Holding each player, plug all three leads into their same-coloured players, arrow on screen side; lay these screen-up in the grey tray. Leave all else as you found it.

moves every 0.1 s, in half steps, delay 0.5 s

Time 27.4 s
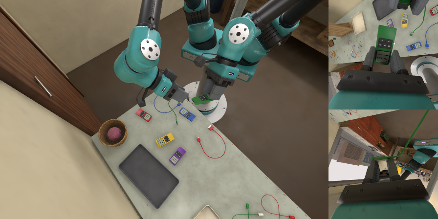C564 R515620320577562485477549584025 L537623321471578445477550583038

hold
R502500496499506498500
R503502494497510495500
R501502495495508496500
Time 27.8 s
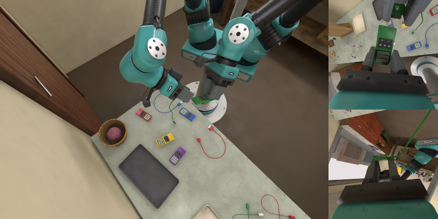C564 R518620320578561485477550583025 L537623322471578445477550583038

R500502496496506498500
hold
hold
hold
hold
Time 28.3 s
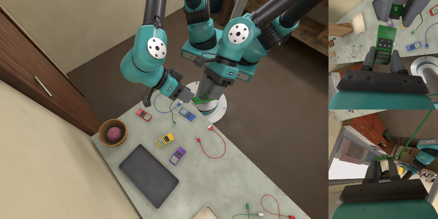C564 R518620319578559482481551584025 L537623322471578445477550583038

hold
R508504498
R515508498502502499500
R513508499
R506504499
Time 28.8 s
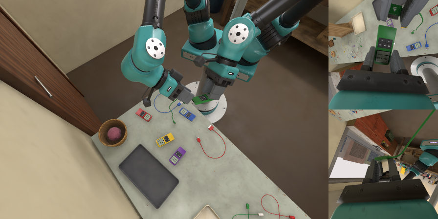C564 R518620319578558478484553583025 L537623322471578445477550583038

R506502499
R508500502
R506500503
R506500503497500499500
R508500502496500498500
